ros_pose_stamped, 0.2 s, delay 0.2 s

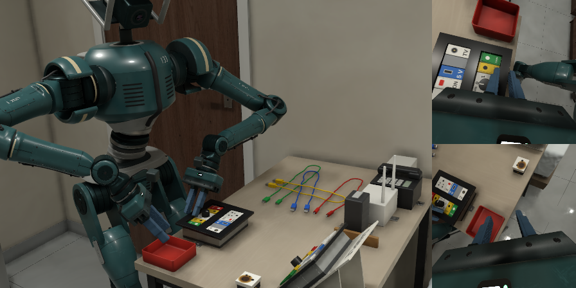R 402 -205 126, 37 44 -82, 76 -65 -1, 50. L 272 -4 60, 8 -60 -80, -98 -19 4, 20. Base. Camera 1262 -824 691, -69 65 -32, 70 71 -6
right_pose: {position: {x: 0.4023, y: -0.2051, z: 0.1262}, orientation: {x: -0.865, y: -0.400, z: -0.272, w: 0.130}}
right_gripper: {position: 0.0500}
left_pose: {position: {x: 0.2719, y: -0.0042, z: 0.0600}, orientation: {x: 0.735, y: -0.598, z: 0.232, w: 0.219}}
left_gripper: {position: 0.0195}
base: {forward: 0.0000, left: 0.0000, turn_left: 0.000}

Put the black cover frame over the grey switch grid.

left_pose: {position: {x: 0.2716, y: -0.0043, z: 0.0597}, orientation: {x: 0.736, y: -0.598, z: 0.231, w: 0.218}}
left_gripper: {position: 0.0295}
base: {forward: -0.0001, left: 0.0000, turn_left: 0.000}
